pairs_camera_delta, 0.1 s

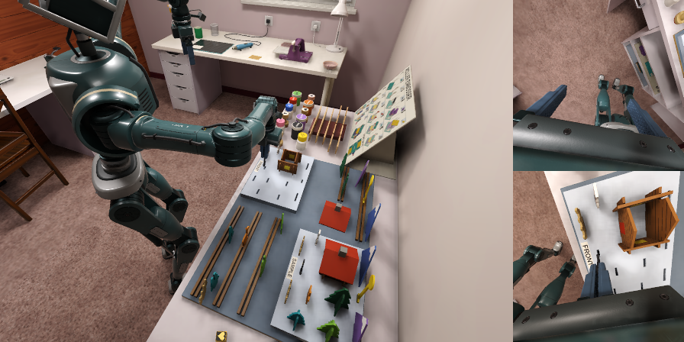R 31 -63 958, -1 71 71, 93 27 -26, 3. L -282 -477 1038, 0 70 71, 41 65 -64, 110. Base. Camera 1601, 0 -71 -71

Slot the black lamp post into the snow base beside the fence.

R: position x=+2 y=+1 z=+5 rotation rx=+0.0 ry=-0.1 rz=-0.4 grip=-3 | L: position x=+0 y=+0 z=+0 | base forward=+0 left=+0 turn_left=+0.0
